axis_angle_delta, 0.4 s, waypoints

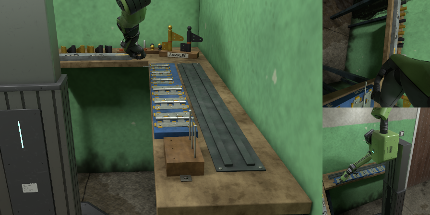R 339 -381 60, 27 -64 -72, 78 58 -22, 0, tips 18 40 106, 20 51 107, 7 44 71, -10 40 63. Base. Camera -1099 -339 406, 93 -8 -37, -9 -100 0

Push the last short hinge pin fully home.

position: 0.8 0.0 0.0; rotation: 0.67 -0.20 -0.71 24.7; thumb: 0.0 0.1 -0.1; index: 0.0 -0.3 -0.1; middle: 0.0 0.0 -0.2; ring: 0.0 0.1 -0.2
base: 0.0 0.0 -0.1
